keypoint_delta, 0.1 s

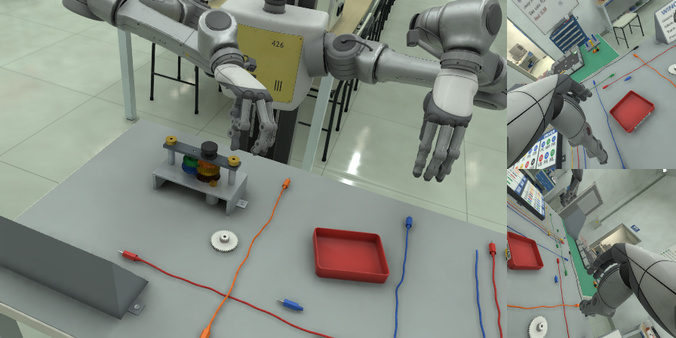R 36 433 631, -1 85 -52, 58 -43 -70, 52, tips 13 17 134, 25 85 135, 7 85 135, -10 43 71. L 349 402 614, 0 100 0, 27 0 96, 104, tips 9 10 133, 25 -112 135, 6 -113 135, -11 -113 131. Camera 648, 7 61 79, 99 -11 0

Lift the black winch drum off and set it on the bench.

R485508503518516575480535536t500499500i500501500m500500500r500500501 L500500500500500500500500500
